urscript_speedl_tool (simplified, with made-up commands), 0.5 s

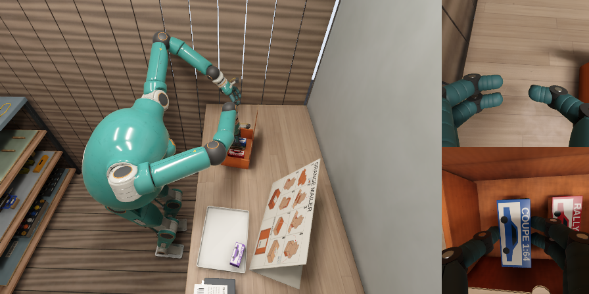R 86 970 898, 23 97 8, -19 12 -98, 34, tips 0 -26 145, 12 25 147, -12 25 146. L 100 897 1143, 63 77 -3, -3 -1 -100, 28, tips 0 23 130, 12 -22 130, -12 -22 130. Base. Camera 1030, -1 75 66, 100 1 0

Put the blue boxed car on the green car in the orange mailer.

right: speedl(in_tool([-0.001, 0.001, 0.007, 0.00, 0.00, 0.00]), a=5)
right: rq_move(177)
right: set_thumb([0.000, -0.024, 0.006])
right: set_index([0.000, 0.022, 0.004])
right: set_middle([0.000, 0.019, 0.003])
left: speedl(in_tool([0.000, 0.000, 0.000, 0.00, 0.00, 0.00]), a=5)
left: rq_move(199)
left: set_thumb([0.000, 0.000, 0.000])
left: set_index([0.000, 0.000, 0.000])
left: set_middle([0.000, 0.000, 0.000])
set_base([0.000, 0.000, 0.000])
